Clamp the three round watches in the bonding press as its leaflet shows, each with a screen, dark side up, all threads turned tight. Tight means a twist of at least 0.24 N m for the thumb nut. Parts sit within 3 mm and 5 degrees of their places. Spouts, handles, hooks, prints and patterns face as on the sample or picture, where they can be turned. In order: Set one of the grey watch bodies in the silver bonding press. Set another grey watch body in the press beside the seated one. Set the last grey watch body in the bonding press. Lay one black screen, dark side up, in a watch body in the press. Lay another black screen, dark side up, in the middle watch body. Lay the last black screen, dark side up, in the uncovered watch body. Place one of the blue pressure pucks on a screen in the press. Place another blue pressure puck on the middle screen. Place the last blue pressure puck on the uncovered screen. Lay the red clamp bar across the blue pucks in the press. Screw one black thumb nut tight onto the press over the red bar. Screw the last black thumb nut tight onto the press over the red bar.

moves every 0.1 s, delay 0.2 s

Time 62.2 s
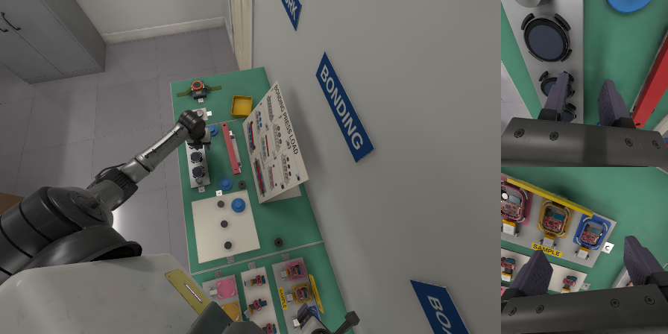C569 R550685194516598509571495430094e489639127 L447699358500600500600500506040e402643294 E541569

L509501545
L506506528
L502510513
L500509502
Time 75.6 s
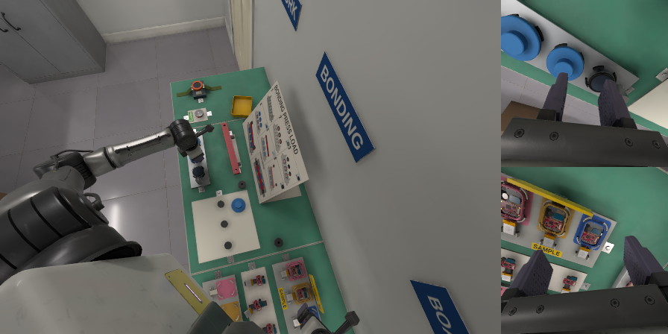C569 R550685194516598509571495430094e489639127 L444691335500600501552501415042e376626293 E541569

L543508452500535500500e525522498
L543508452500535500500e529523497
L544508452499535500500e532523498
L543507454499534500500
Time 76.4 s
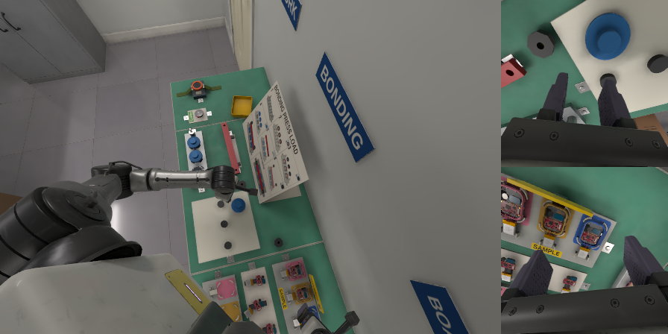C569 R550685194516598509571495430094e489639127 L480697296500600500456500410042e398642293 E541569

L503509496
L500504499
hold
hold
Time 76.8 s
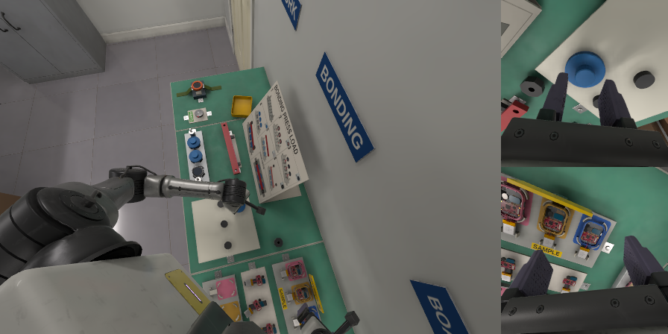C569 R550685194516598509571495430094e489639128 L487701288500600501440501420042e405646292 E541569

L500505500
L499511500
L499513500
L499513500
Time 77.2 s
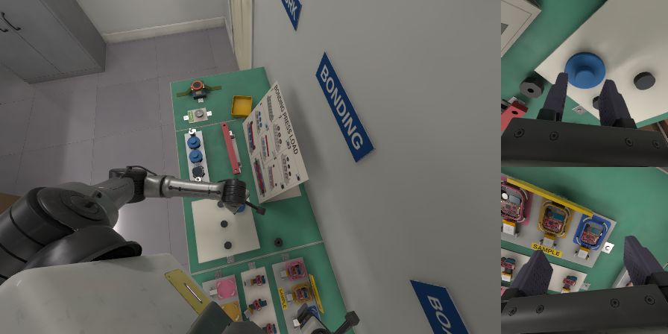C569 R550685194516598509571495430094e489639127 L487702288500600500440501420042e405646291 E541569

L500511500
L500510500
hold
L501502500
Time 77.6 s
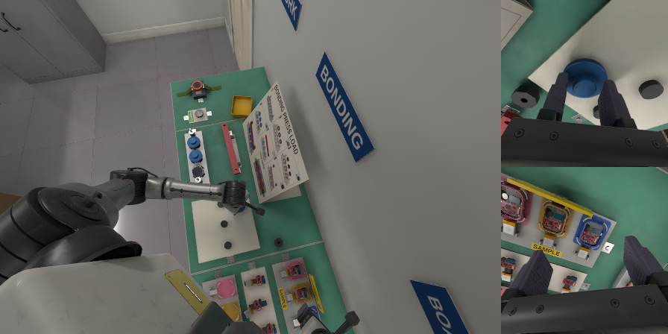C569 R550685194516598509571495430094e489639127 L486707288500600500440500420042e406647290 E541569

hold
L500500500500500500483
hold
hold
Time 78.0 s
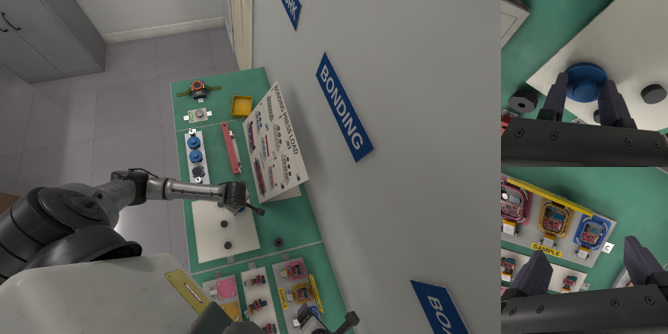C569 R550685194516598509571495430094e489639127 L487709288500600500440500420042e406647290 E541569

hold
hold
hold
hold
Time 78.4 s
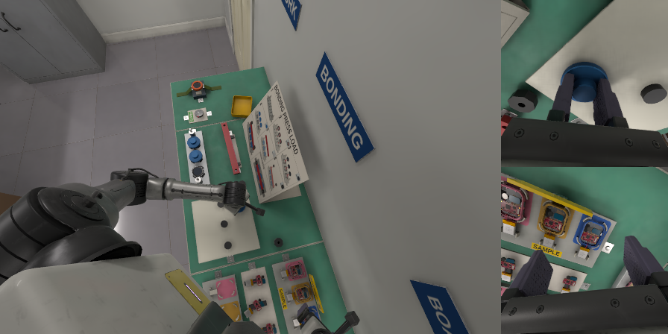C569 R550685194516598509571495430094e489639127 L486709288500600500440500420028e406647290 E541569

L500500500500500500496
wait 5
L499491500
L497481503
L486474513500502500500
L472472523500503500500
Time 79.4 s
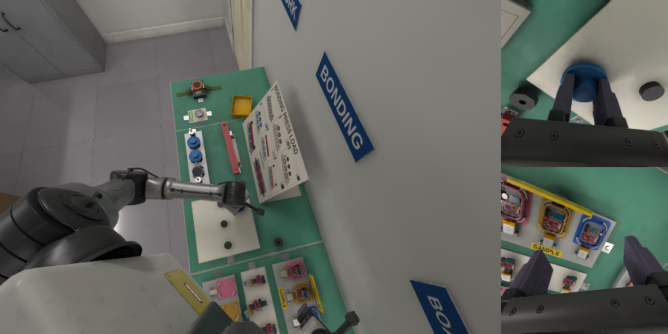C569 R550685193516598509571495430094e489639128 L486706288500600500440500420028e406647290 E541569

L461473531499504500500
L457476535499505500500
L456477536500505500500
L455477536500505500500
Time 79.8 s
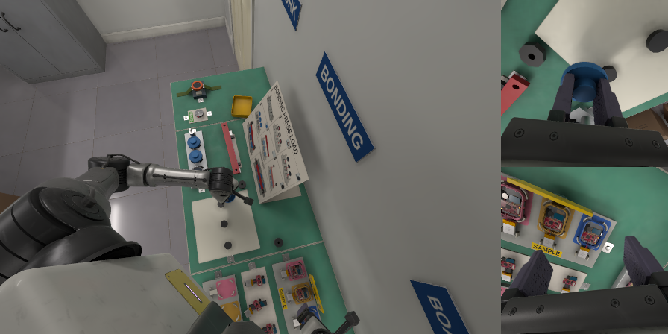C569 R550685194516598509571495430094e489639127 L472694300501600500436500424028e391633300 E541569

L455477536500505500500e464448518
L455479537500505500500
L456491535500504500500
L460507533500504500500
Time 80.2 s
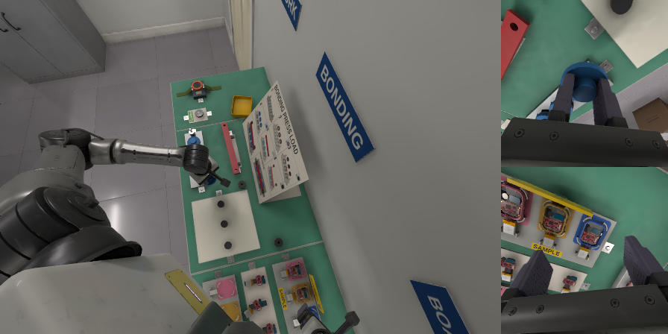C569 R550685194516598509571495430094e489639127 L455685313501600500431500428028e379617307 E541569

L473528522
L487541510
L497538501
L500525500
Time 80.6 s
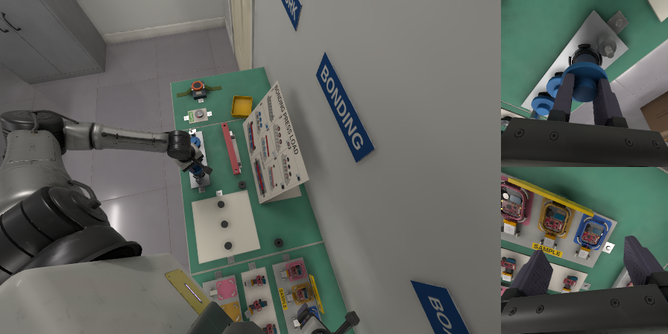C569 R550685194516598509571495430094e489639127 L441691325501600499428500431028e371602310 E541569

L500511501
L500504500500501500500
hold
hold
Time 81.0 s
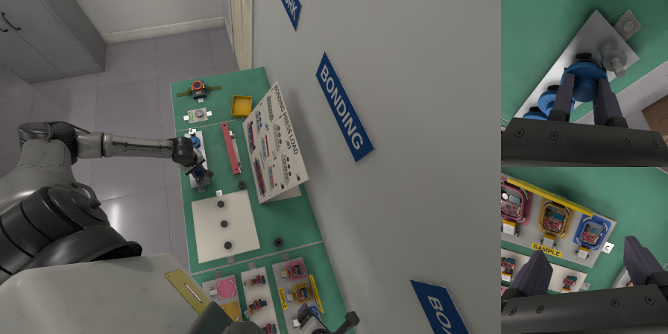C568 R549684196516598509571495430094e488638131 L440699328501600500427501431028e373609311 E541569

hold
L500502500
L500504500
L500505500
L500505500
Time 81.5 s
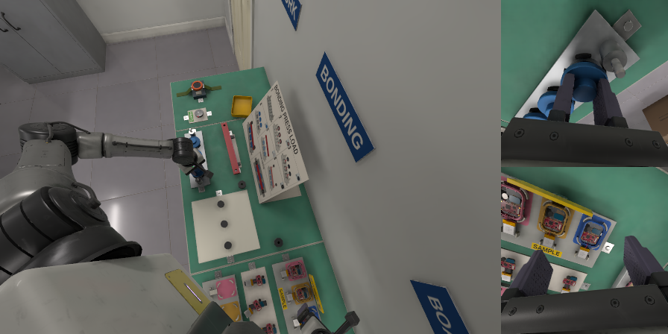C568 R549684196516598509571495430094e488638131 L440699328501600500427500432028e373609311 E541569

L500505500
L500505499500500500511
hold
L500501500
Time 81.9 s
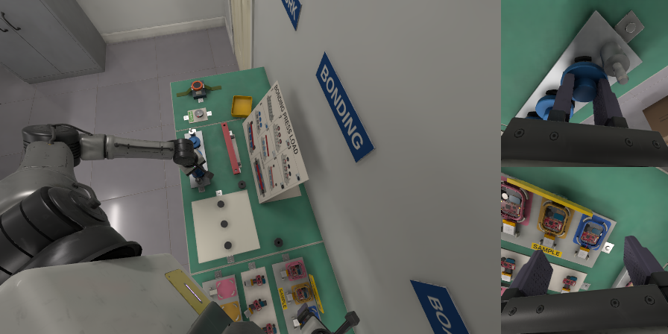C568 R549684196516598509571495430094e488638131 L440702328501600500427500432028e373610310 E541569

hold
hold
hold
L500491500
L502481502
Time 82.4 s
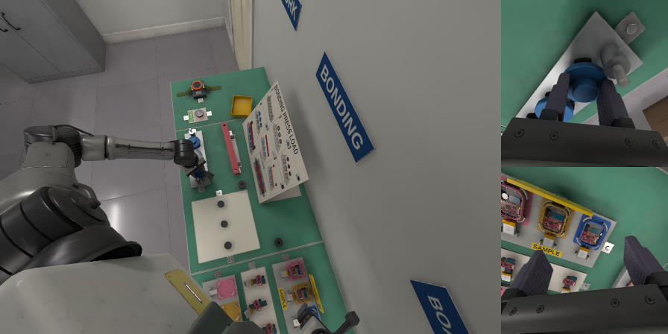C568 R549684196516598509571495430094e488638131 L440702328501600500427500432039e374611310 E541569

L512477512500505500503
L525479523500510500500
L537490533500514500500
L543501538500517500500
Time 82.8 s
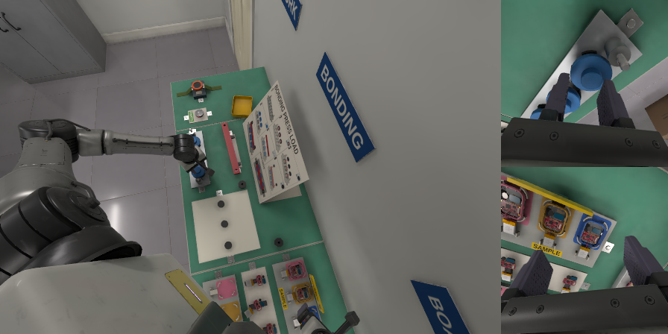C568 R549684196516598509571495430094e488638131 L445694333501600500422500437039e375609313 E541569

L546507540500519500500
L546507540501518500500
L543506538501517501500
L537507533501515501500
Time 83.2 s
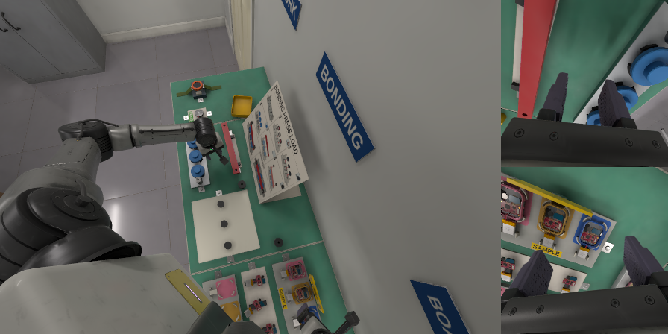C568 R549684196516598509571495430094e488638131 L463695349501600499409500459042e393620319 E541569

L524510522500510500500
L511512510500505500500
L502509502
hold
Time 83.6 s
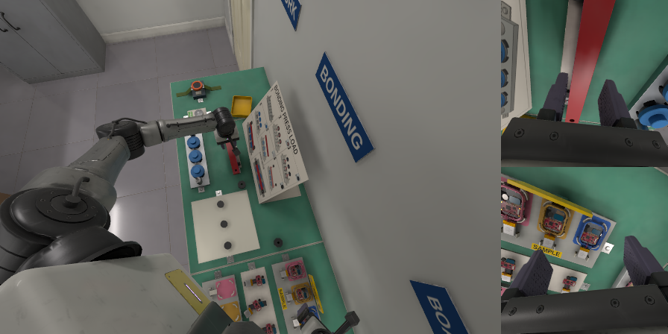C569 R550685194516598509571495430094e489639127 L475701356500600499404500473042e408626319 E541569

hold
L500500500
L500502500
L500508500
L500514500
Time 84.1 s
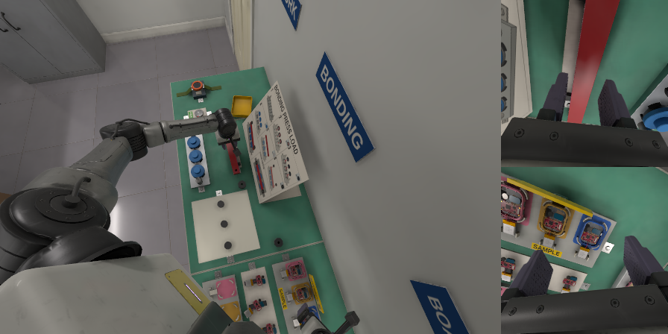C568 R549684196516598509571495430094e488638131 L474700359500600500404500474042e408625322 E541569

L500517500
L499515500
L499509500
hold
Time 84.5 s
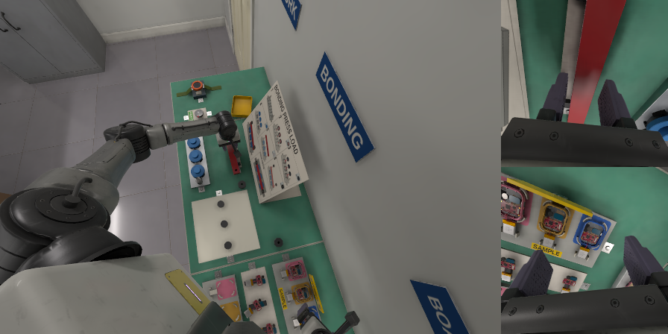C568 R549684196516598509571495430094e488638131 L474705359500600500404500474042e410627321 E541569

L500500500
L500500500500500500481
hold
hold
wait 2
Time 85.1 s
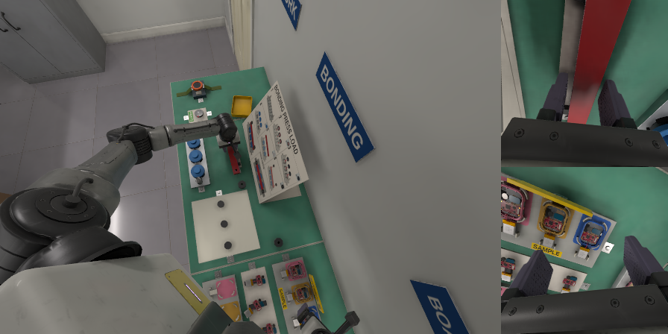C568 R549684196516598509571495430094e488638131 L474707359500600500404500474042e410628320 E541569

hold
hold
hold
L500500500500500500493
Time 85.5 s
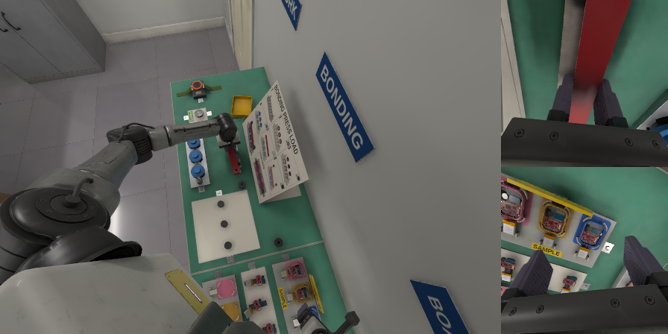C568 R549684196516598509571495430094e488638131 L474707359500600500404500474029e410628320 E541569

L500500500500500500504
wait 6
L500492500
L497483499
L485476496
L471475491500501500500
L458478486
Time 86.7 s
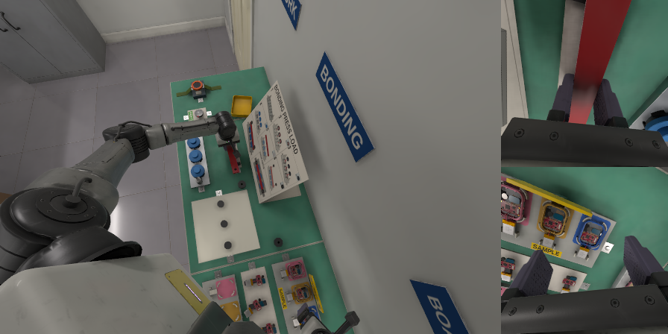C568 R549684196516598509571495430094e488638131 L473703359500600500404500474029e408626321 E541569

L452481484500502500500
L449483483
L450483484499502500500
L453484485
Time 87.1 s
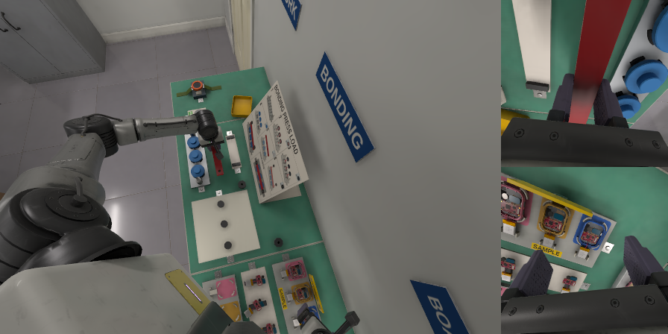C568 R549684196516598509571495430094e488638131 L456694353500600501403500476029e391616320 E541569

L460487487
L474497492
L487506496500501500500
L497507498
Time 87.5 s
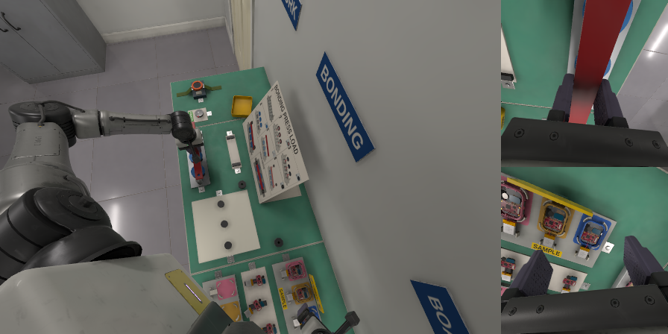C568 R549684196516598509571495430094e488638131 L437688347500600500403500477029e375600319 E541569

hold
hold
hold
L500500500
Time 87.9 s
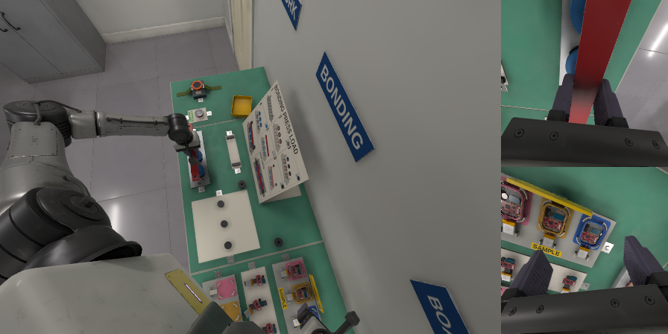C568 R549684196516598509571495430094e488638131 L436690346500600500403500478029e374599318 E541569

L500502501500500501500
L500504501
L500505500
L500505500
L500506500
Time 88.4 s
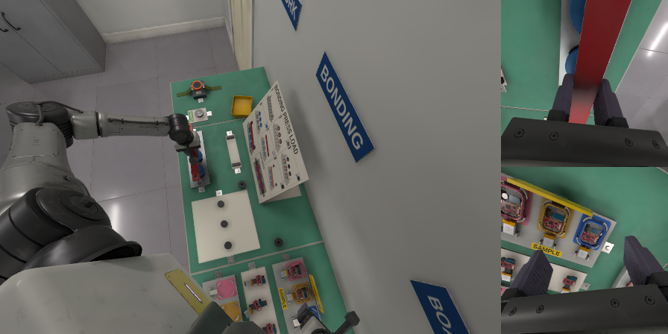C568 R549684196516598509571495430094e488638131 L436691346499600500403499478029e374600318 E541569

L500506500
L500505500
L500505500
L500505500
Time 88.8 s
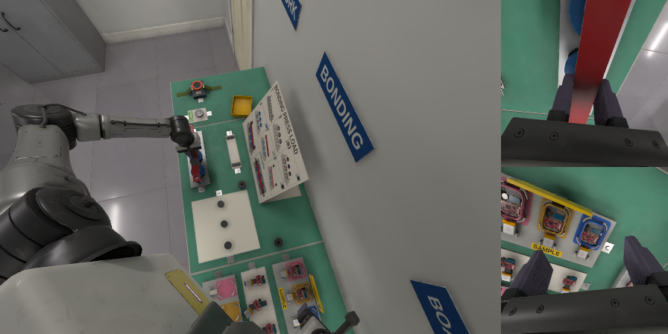C568 R549684196516598509571495430094e488638131 L436694346499600500403499478029e375602318 E541569

L500505500
L499505500
L500505501
L500505500
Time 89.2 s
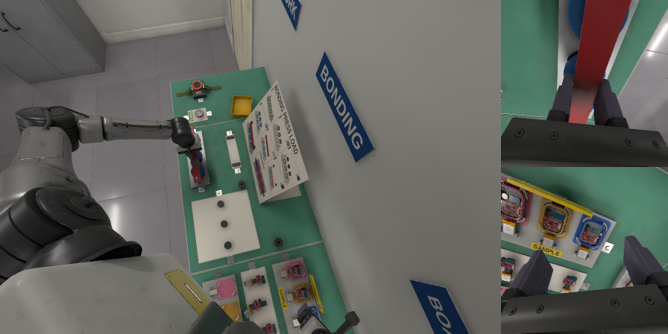C568 R549684196516598509571495430094e488638131 L436696346499600500403499478029e376603317 E541569

L500505500500500500511
hold
hold
hold
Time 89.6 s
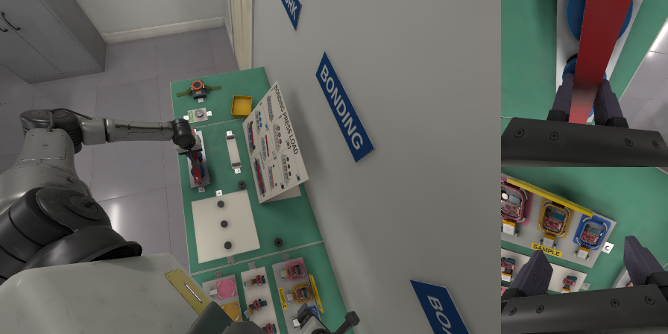C568 R549684196516598509571495430094e488638131 L436699346499600500403499478029e376605317 E541569

hold
hold
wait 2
L501491500500499500500
L505483498500496500506
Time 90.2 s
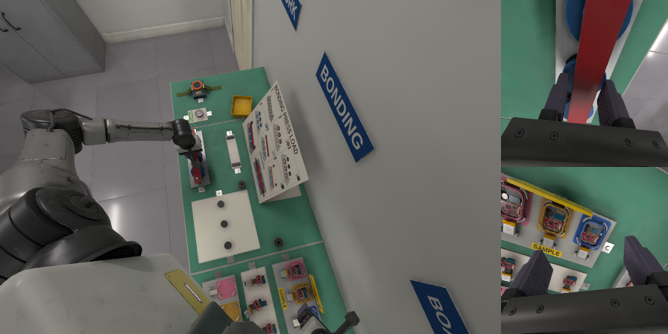C568 R549684196516598509571495430094e488638131 L436699346499600500403499478040e376605317 E541569

L517483491500486500500
L531489481500475500500e506517495
L541496474500468500500
L544501472500464500500
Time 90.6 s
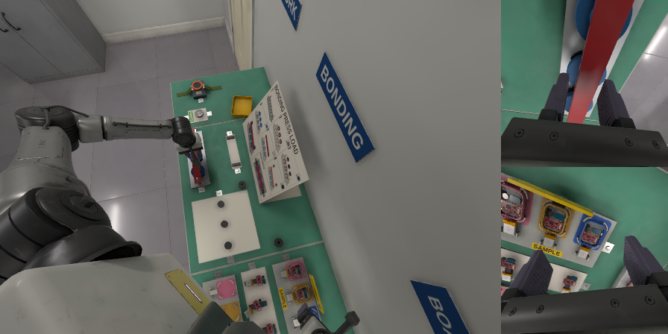C568 R549684197516598509571495430094e488638131 L440693344499600500406499465040e377606317 E541569

L545503473500463499500
L545503473500463499500
L545503472501463500500
L545503472501463500500
